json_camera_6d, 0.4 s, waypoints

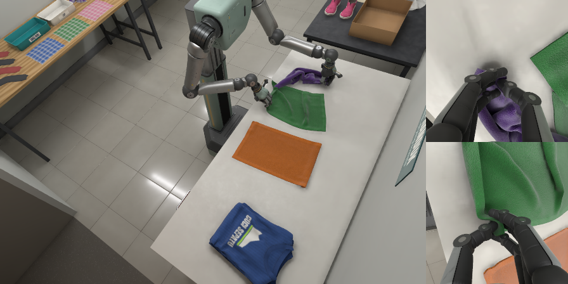R 352 -250 1778, 56 48 68, 70 17 -69, 0, tips 0 -7 142, 23 -5 144, 0 11 149, -23 -7 141. L 743 -395 1817, 23 47 85, -79 60 -12, 2, tips 0 10 144, 23 8 143, 0 -10 148, -23 2 143. Base. Camera 2266, -14 -52 -84
{"right": {"position": [0.352, -0.250, 1.778], "rotation": [0.449, -0.861, 0.237, 0.698, 0.173, -0.695], "gripper": 0.000, "thumb": [0.000, -0.007, 0.142], "index": [0.023, -0.005, 0.144], "middle": [0.000, 0.011, 0.149], "ring": [-0.023, -0.007, 0.141]}, "left": {"position": [0.743, -0.395, 1.817], "rotation": [0.565, 0.650, -0.507, -0.793, 0.599, -0.115], "gripper": 0.002, "thumb": [0.000, 0.010, 0.144], "index": [0.023, 0.008, 0.143], "middle": [0.000, -0.010, 0.148], "ring": [-0.023, 0.002, 0.143]}, "base": [0.000, 0.000, 0.000]}

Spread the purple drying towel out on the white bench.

{"right": {"position": [0.359, -0.251, 1.764], "rotation": [0.444, -0.863, 0.241, 0.691, 0.158, -0.705], "gripper": 0.000, "thumb": [0.000, 0.009, 0.132], "index": [0.023, -0.012, 0.140], "middle": [0.000, -0.010, 0.140], "ring": [-0.023, -0.008, 0.141]}, "left": {"position": [0.744, -0.423, 1.791], "rotation": [0.458, 0.710, -0.535, -0.851, 0.524, -0.034], "gripper": 0.000, "thumb": [0.000, -0.011, 0.132], "index": [0.023, 0.012, 0.140], "middle": [0.000, 0.008, 0.141], "ring": [-0.023, 0.006, 0.141]}, "base": [0.000, 0.000, 0.000]}
